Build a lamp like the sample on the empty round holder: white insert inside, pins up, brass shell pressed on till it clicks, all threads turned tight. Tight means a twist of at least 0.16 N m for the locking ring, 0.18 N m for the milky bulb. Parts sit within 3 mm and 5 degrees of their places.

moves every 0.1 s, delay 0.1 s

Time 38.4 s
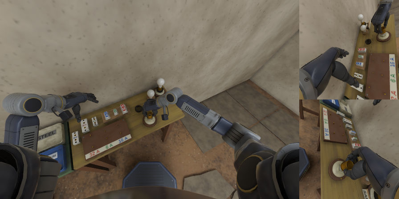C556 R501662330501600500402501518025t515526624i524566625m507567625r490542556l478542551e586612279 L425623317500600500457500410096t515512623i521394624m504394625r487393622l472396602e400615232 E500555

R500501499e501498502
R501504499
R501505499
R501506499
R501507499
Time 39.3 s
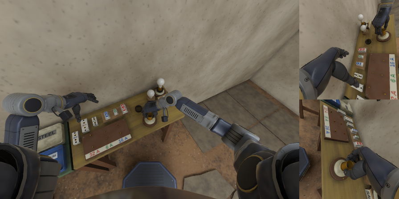C556 R501666330501600500402501518025t515526624i524566625m507567625r490542556l478542551e586613278 L425623317500600500457500410096t515512623i521394624m504394625r487393622l472396602e400615232 E500555

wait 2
Rt503526491i499487496m499487495l500500501
Rt505537484i498481493m499482492
R500502499t505538483m499481492r500501500
R500503500t505538483i496480493m499480491
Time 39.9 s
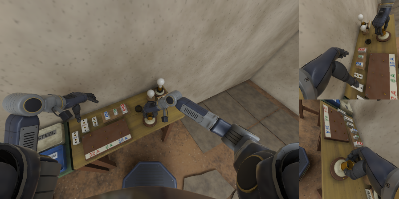C556 R501667330501600500402501518023t515527624i525565625m506566625r490542556l478542552e586613278 L425623317500600500457500410096t515512623i521394624m504394625r487393622l472396602e400615232 E500555

R500504499l500500499
R501507499
R501509500
R501511500
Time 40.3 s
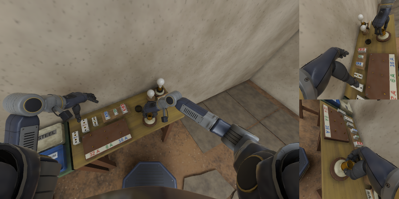C556 R501667330500600501402500519023t515528624i524565625m505566625r490543556l478542551e586614278 L425623317500600500457500410096t515512623i521394624m504394625r487393622l472396602e400615233 E500555

R501512499
hold
R501511500
hold
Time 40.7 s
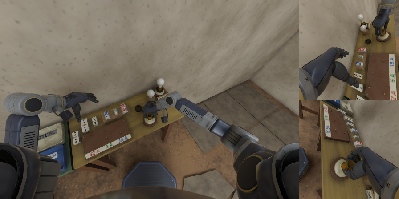C556 R501668331500600501402500518023t516526624i524564625m505565624r490543556l478542551e585614279 L425623317500600500457500410096t515512623i521394624m504394625r487393622l472396602e400615233 E500555

hold
R501507500
R501503499
R501500499
R500498499
R500497499500500500500
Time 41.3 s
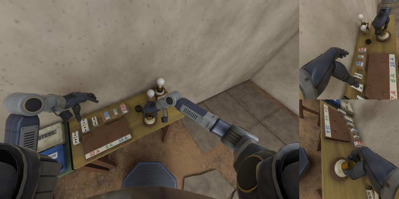C556 R501668330500600500402500518023t516526624i524564625m505565624r490543556l478542551e585614278 L425623317500600500457500410096t515512623i521394624m504394625r487393622l472396602e400615233 E500555

hold
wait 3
Lr500502500
Li501500500m501500500r500520501l501508504
Li502500500r501551487l503537506
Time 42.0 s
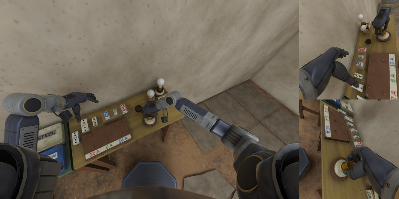C556 R501667329500600500402500518023t516526624i524564625m505565624r490543556l478542551e585614278 L425623316500600500457500410096t515512623i521394624m504394625r487394622l472396602e400615232 E500555

Li502500500m502500500r502562458l507561486
Lr502542447l506553460
Lr502515462l505526456
Lr501501486
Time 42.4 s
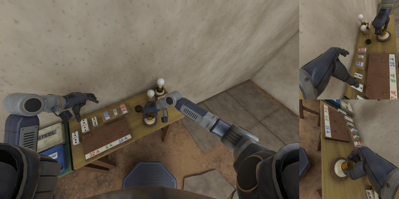C556 R501667329500600500402500518023t516526624i524564625m505565624r490543556l478542551e585614277 L425623316500600500457500410096t515512623i523394624m506394625r489459584l478457589e400615232 E500555

hold
Rt503531488i498486495m500486494 L501500499t500496501i501507501m500504500r500500497l500500495
Rt501511498i499495499m500495499 L506504502500498500500t500488501i501515501m500512500
Rt500499500i500501500m500501500 L513509507500496500500i500514501m500512500
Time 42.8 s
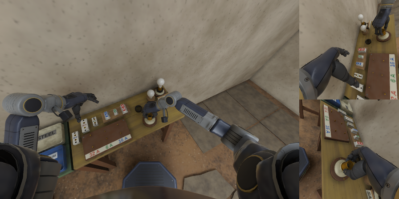C556 R501667329500600500402500518023t516526624i524564625m505565624r490543556l478542551e585614277 L425623317500600500457500410096t515511623i523396625m506395625r490460569l479461563e400615232 E500555

Rt500498500i500502500m500502500 L523517513500493500500t500488500i500504500m500512500
R501498499t500498500i500503500m500503500 L531524518500490500500t500495500i500503500m500505500
R501492499500502500500t500497500i500504500m500504500 L536527522501489500500i500501500m500501500
R503485499500505500500t500489499i500512500m501512500r500498503l501498504 L538528523501488501500t500493501i500505500m500503500r500499498l500499499
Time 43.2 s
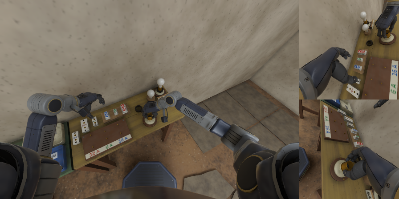C556 R501667330500600500402500518029t516523625i524566625m504567625r490543556l478542551e586614278 L435630322500600499467499406073t515497624i524408626m506409625r490460567l479461560e406620236 E500555

R509477498500509500500t500490499i500511500r500499503l500499503e511496496 L539528523501488501500t500499500i500501500m500502500r500499500
R518471497500512500500t500494500i500508500r500498507l501498506 L539528523501488500500t500495500i500501500r500500499l500500499
R530472497500513500500i500503500m501502500r500500504l500500503 L539529523501488500500t500502500i500499500r500500501l500501500
R539476496500514500500r500500504l500500503 L539529523501488500500t500502500e515504527
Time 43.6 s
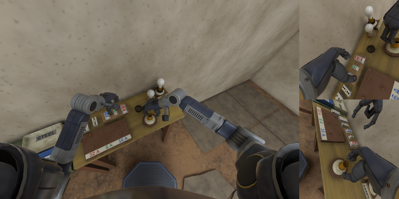C556 R504657329500600500405500531050t516513624i524578625m505579625r490541560l478540554e590612275 L451643333500600500484500401068t515494625i524412626m506411625r490460566l479461559e416626244 E500555

R543479495500514500500t499501500m501500501r500500502l500500502 L539529523501487500500e511500532
R545480495499514499500 L537529524501487500500
R545480496499515499500r500500502 L535529523501488500500
R545480496500515500500r500499501l501500501e516495471 L533529521501489500500
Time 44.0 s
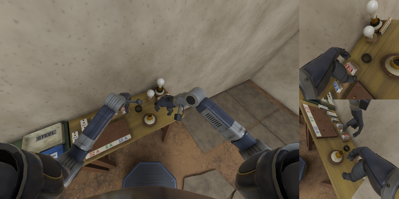C556 R523647328500600500414500551050t515514624i524579625m506579625r490541564l478540558e598613261 L468656344500600499503499400070t515496625i524411626m506411625r490460566l478461559e422626258 E500555

R546480495500514500500r500499501 L525528516501492500500
R546480495499514499500r500499501 L515526510501495500500
R545480495499514499500l500500501 L506520505501497499500
R544480495500514500500 L501513501
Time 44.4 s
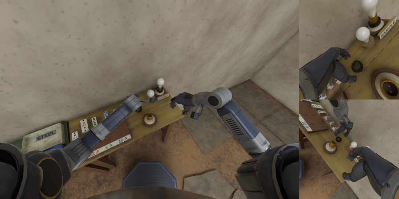C556 R543639326500600500428500569050t515514624i524579625m506579626r490540566l479539559e604611248 L480669351499600500515500401070t515496625i524411626m506411625r490460566l478461559e427625269 E500555

R544479495500515500500 L499506499
R544480496500515499500 L499502499500500500500
R543481496500513499500e509489485
R539483496499512500500e509489487 L499499500
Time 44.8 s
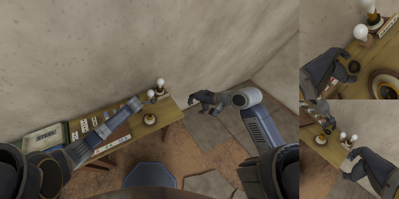C556 R563630324500600501445500584050t515514624i524579625m506579626r490540566l479539560e607609238 L480673351500600500516500401070t515496625i524411626m506411625r490460566l478461559e428625269 E500555

R530487497499510500500
R519491498500506500500
R508495498500503500500
hold
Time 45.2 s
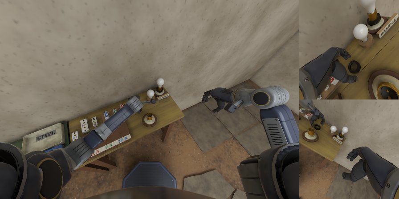C556 R577624323500600500458500591050t515514624i524579625m506579626r490540566l479539560e609605233 L480673351500600500516500401070t515496625i524411626m506411625r490460566l478461559e428625269 E500555

R499499499500500499500
hold
hold
L499503500
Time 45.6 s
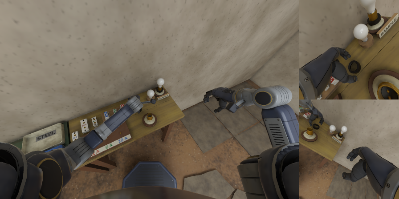C556 R577623323500600500459500591050t515514624i524579625m506579626r490540566l479539560e609605233 L480673351500600500516500401070t515496625i524411626m506411625r490460566l478461559e428625269 E500555

L499507500
L499511500
L499514500e500499502
L499512500
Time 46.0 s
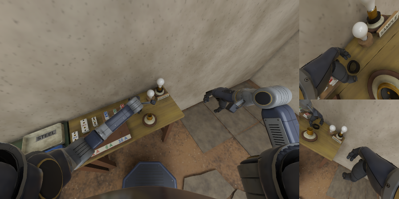C556 R577624323500600500459500591050t515514624i524579625m506579626r490540566l479539560e609605233 L480676352500600500516500401070t515496625i524411626m506411625r490460566l478461559e429625269 E500555

L499508500
L499504499
L499501499
hold
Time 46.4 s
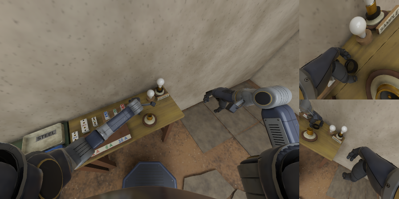C556 R577624323500600500459500591050t515514624i524579625m506579626r490540566l479539560e609605233 L480680352500600500516500401070t515496625i524411626m506411625r490460566l478461559e429625269 E500555

hold
Lt500496500i500504500m500505500
hold
Lt500496500i500504500m500505500
Lt500496500i500504500m500505500
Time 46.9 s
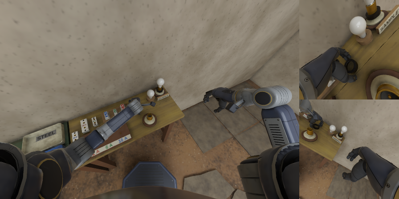C556 R577624323500600500459500591050t515514624i524579625m506579626r490540566l479539560e609605233 L480680352500600500516500401063t515493625i524415626m506415625r490460566l478461559e429625269 E500555

Lt500496500i500504500m500505500
Lt500496500i500504500m500505500
Lt500496500i500505500m500505500
Lt500496500i500505500m500505500
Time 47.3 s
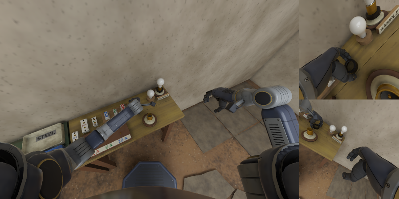C556 R577624323500600500459500591050t515514624i524579625m506579626r490540566l479539560e609605233 L480680352500600500516500401053t515488625i524419626m506421625r490460566l478461559e429625269 E500555

Lt500496500i500505500m500505500
Lt500501500i500506500m501500500
Li500506500
Lt500497499i500501499m500502499
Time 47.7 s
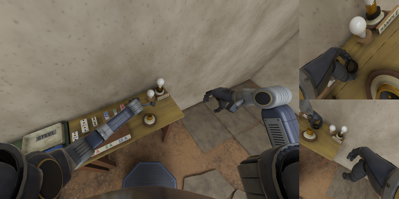C556 R577624323500600500459500591050t515514624i524579625m506579626r490540566l479539560e609605233 L480680352500600500516500401048t515488625i524425626m506424626r490460566l478461559e429625269 E500555

Lt500488499i499503499m500506499r500500498l501499499
L499499499t501481498i499505499m499509498r500500497l501499497
L500494499500499500500t501481498i499508499
L500488499500498500500t501482497i499510498m500510497r500500497l501500497
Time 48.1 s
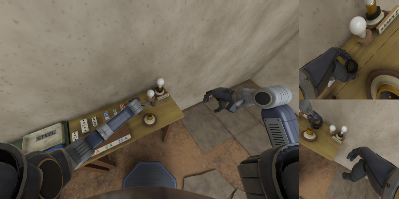C556 R577624323500600500459500591050t515514624i524579625m506579626r490540566l479539560e609605233 L480680352500600500517500401045t515485624i524425625m506425625r490460564l479461557e429625269 E500555

L500477498500494500500t501482497r500500497
L502467496500489500500l500500498
L508465490500486500500i499509499r500500497l500500498
L515467482500483500500e512495517
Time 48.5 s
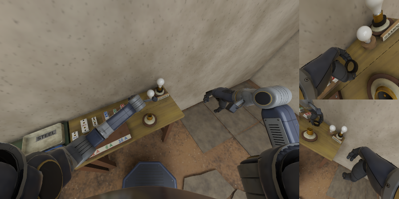C556 R577624323500600500459500591050t515514624i524579625m506579626r490540566l479539560e609605233 L481669351500600500528500404045t515485624i524426625m507425625r490460561l479461555e430624271 E500555

L523471474500482500500r500500497l500499498
L528475469500482500500
L529478468500481501500
L528482469500481501500r499499498l500499499
